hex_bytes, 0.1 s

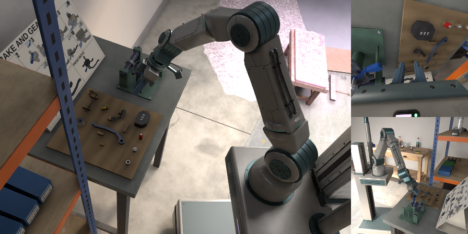R -15 908 768, -46 86 -21, -5 -27 -96, 22. Base. Camera 1861, 11 80 58, 99 -14 0

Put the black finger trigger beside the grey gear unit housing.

82984684E87C7699CCCCF800800800
